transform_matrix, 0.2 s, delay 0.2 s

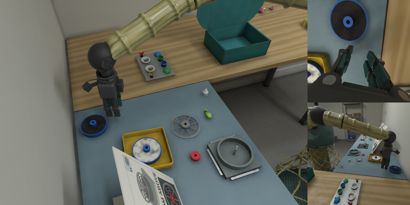R 974 -173 57, 0 0 -100, -3 -100 0, 41. Camera 806 409 696, 2 -69 -73, -100 0 -3
matrix: 1.000 -0.028 -0.003 0.974 -0.029 -1.000 -0.004 -0.173 -0.003 0.004 -1.000 0.057; gripper: 0.041

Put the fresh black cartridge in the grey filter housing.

matrix: 0.903 -0.429 -0.003 0.991 -0.429 -0.903 -0.009 -0.161 0.001 0.009 -1.000 0.058
